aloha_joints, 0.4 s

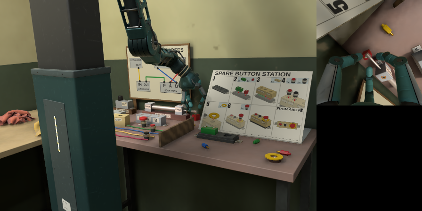R joints -23 16 66 -46 -72 -82, 514 89 69, 19 2 -98, -48 87 -8, 39, tips 0 -28 152, 24 14 152, -24 14 153. Torso joints 789. Base. Camera -522 -747 366, 68 70 -21, 71 -71 -6
[-0.393, 0.286, 1.148, -0.799, -1.257, -1.438, 0.27, 0.000, -0.028, 0.152, 0.024, 0.014, 0.152, -0.024, 0.014, 0.153, 0.789, 0.000, 0.000, 0.000]

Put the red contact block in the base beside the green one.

[-0.391, 0.317, 1.060, -0.813, -1.217, -1.397, 0.27, 0.000, -0.028, 0.152, 0.024, 0.014, 0.152, -0.025, 0.014, 0.152, 0.789, 0.000, 0.000, 0.000]
